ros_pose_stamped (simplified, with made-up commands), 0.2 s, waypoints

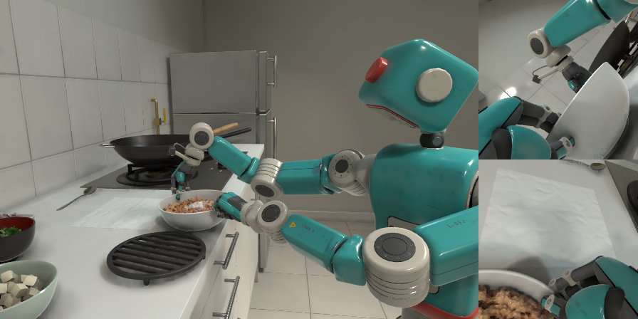R 304 -478 54, 32 37 -87, 10 -93 -36, 0, tips 10 29 81, 14 35 83, 1 35 82, -8 33 81, -18 31 72. L 286 -318 53, 16 -77 -62, -10 61 -79, 1, tips 10 -30 80, 14 -45 85, 4 -36 83, -7 -26 41, -14 -26 37. Camera 655 258 307, -58 -79 -20, -80 60 -2
right_pose: {position: {x: 0.3036, y: -0.4777, z: 0.0542}, orientation: {x: -0.967, y: -0.019, z: -0.169, w: 0.189}}
right_gripper: {position: 0.0000}
right_thumb: {thumb_x: 0.0101, thumb_y: 0.0287, thumb_z: 0.0812}
right_index: {index_x: 0.0143, index_y: 0.0351, index_z: 0.0831}
right_middle: {middle_x: 0.0011, middle_y: 0.0353, middle_z: 0.0821}
right_ring: {ring_x: -0.0080, ring_y: 0.0334, ring_z: 0.0813}
right_little: {little_x: -0.0183, little_y: 0.0311, little_z: 0.0724}
left_pose: {position: {x: 0.2857, y: -0.3176, z: 0.0525}, orientation: {x: -0.078, y: 0.896, z: -0.434, w: 0.050}}
left_gripper: {position: 0.0013}
left_thumb: {thumb_x: 0.0105, thumb_y: -0.0296, thumb_z: 0.0797}
left_index: {index_x: 0.0144, index_y: -0.0454, index_z: 0.0846}
left_middle: {middle_x: 0.0042, middle_y: -0.0361, middle_z: 0.0835}
left_ring: {ring_x: -0.0066, ring_y: -0.0262, ring_z: 0.0410}
left_little: {little_x: -0.0141, little_y: -0.0262, little_z: 0.0368}

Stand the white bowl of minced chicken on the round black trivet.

right_pose: {position: {x: 0.3036, y: -0.4775, z: 0.0708}, orientation: {x: -0.967, y: -0.018, z: -0.169, w: 0.190}}
right_thumb: {thumb_x: 0.0161, thumb_y: 0.0605, thumb_z: 0.0553}
right_index: {index_x: 0.0114, index_y: 0.0101, index_z: 0.0671}
right_middle: {middle_x: 0.0031, middle_y: 0.0234, middle_z: 0.0753}
right_ring: {ring_x: -0.0066, ring_y: 0.0247, ring_z: 0.0771}
right_little: {little_x: -0.0173, little_y: 0.0294, little_z: 0.0715}
left_pose: {position: {x: 0.2854, y: -0.3185, z: 0.0693}, orientation: {x: -0.078, y: 0.896, z: -0.435, w: 0.049}}
left_gripper: {position: 0.0000}
left_thumb: {thumb_x: 0.0163, thumb_y: -0.0652, thumb_z: 0.0560}
left_index: {index_x: 0.0142, index_y: -0.0378, index_z: 0.0808}
left_middle: {middle_x: -0.0027, middle_y: -0.0055, middle_z: 0.0594}
left_ring: {ring_x: -0.0066, ring_y: -0.0271, ring_z: 0.0377}
left_little: {little_x: -0.0143, little_y: -0.0272, little_z: 0.0339}
